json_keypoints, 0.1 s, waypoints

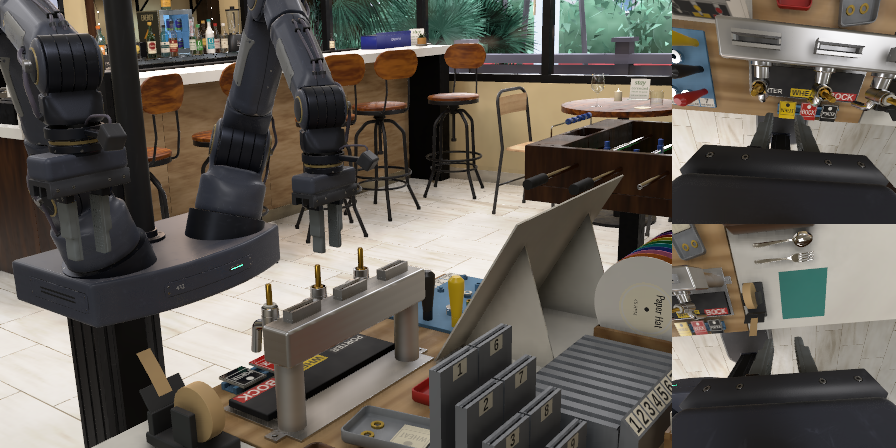R 430 -412 311, 0 0 -100, 0 -100 0, 30. L 442 24 210, 0 0 -100, 0 -100 0, 30. Base. Camera 1292 -952 579, -63 74 -25, 77 64 -4
{"right": {"points": [430.8, -412.2, 431.3, 430.4, -387.6, 311.3, 430.5, -437.2, 311.4]}, "left": {"points": [442.3, 24.7, 329.7, 442.5, -0.9, 209.8, 442.5, 49.4, 209.6]}, "base": [0.0, 0.0, 0.000]}

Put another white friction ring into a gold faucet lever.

{"right": {"points": [430.6, -412.1, 431.4, 430.4, -387.4, 311.4, 430.4, -436.9, 311.5]}, "left": {"points": [440.8, 61.3, 320.3, 440.7, 36.1, 200.3, 440.7, 86.4, 200.3]}, "base": [0.4, -0.3, 0.000]}
